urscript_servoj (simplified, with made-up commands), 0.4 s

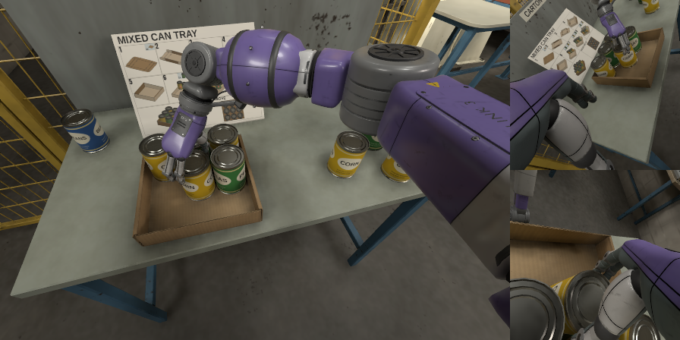R joints 105 14 -92 67 115 -71 -93, 521 41 959, 24 5 -97, -69 71 -14, 82, tips 16 -2 124, 24 95 125, 6 95 125, -10 43 56. L joints 144 103 -94 105 -66 90 144, 334 440 1157, 0 0 -100, -71 70 0, 96, tips 15 10 124, 24 -104 125, 6 -105 126, -10 -40 66. Torso joints 468. Base. Head -14 50. Camera 144 -19 1352, 62 -16 -77, -24 -97 0
right: servoj([1.8280, 0.2528, -1.6110, 1.1676, 2.0017, -1.2350, -1.6167])
right: rq_move(38)
right: set_thumb([0.016, -0.002, 0.124])
right: set_index([0.024, 0.095, 0.125])
right: set_middle([0.006, 0.095, 0.125])
right: set_ring([-0.010, 0.043, 0.056])
left: servoj([2.5216, 1.7995, -1.6378, 1.8252, -1.1481, 1.5774, 2.5053])
left: rq_move(0)
left: set_thumb([0.015, 0.010, 0.124])
left: set_index([0.024, -0.104, 0.125])
left: set_middle([0.006, -0.105, 0.126])
left: set_ring([-0.010, -0.040, 0.066])
set_torso([0.468])
set_base([0.000, 0.000, 0.0000])
set_head([-0.2449, 0.8734])

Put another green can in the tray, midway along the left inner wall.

right: servoj([1.9398, 0.4483, -1.6188, 1.3684, 2.0247, -1.1859, -1.4101])
right: rq_move(0)
right: set_thumb([0.015, -0.010, 0.123])
right: set_index([0.024, 0.105, 0.124])
right: set_middle([0.006, 0.105, 0.125])
right: set_ring([-0.010, 0.042, 0.062])
left: servoj([2.5247, 1.7984, -1.6328, 1.8262, -1.1472, 1.5811, 2.5089])
left: set_index([0.023, -0.104, 0.125])
left: set_ring([-0.010, -0.040, 0.065])
set_torso([0.467])
set_head([-0.2438, 0.8733])
